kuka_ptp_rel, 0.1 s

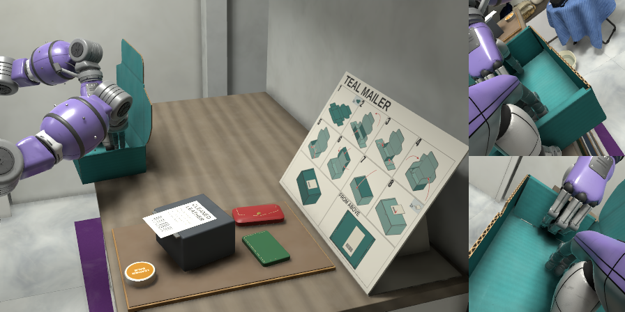R joints 76 24 -42 84 74 -80 -48, 533 -46 17, 1 2 -100, 8 100 2, 80, tips 15 0 124, 21 94 125, 4 95 125, -13 95 122. L joints 70 30 -35 96 72 -89 -46, 499 99 30, 0 6 -100, -7 100 6, 27, tips 15 -29 124, 21 -72 125, 4 -71 126, -12 -68 122. Torso joints 378. Base. Camera 452 -1326 633, 27 86 -44, 95 -30 0

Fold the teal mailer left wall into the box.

R: GRIP(80.6)
L: PTP_REL {A1 0.09, A2 0.00, A3 0.01, A4 -0.22, A5 0.04, A6 -0.02, A7 -0.16}
L: GRIP(24.0)
